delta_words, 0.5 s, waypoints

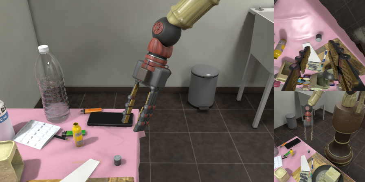R -16 461 582, -35 88 -32, 75 6 -65, 44. Camera 595, -1 52 85, 100 1 0

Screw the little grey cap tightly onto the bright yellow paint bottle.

R left 20 down 21 near 16 tipaway 18 ccw 33 tipleft 2
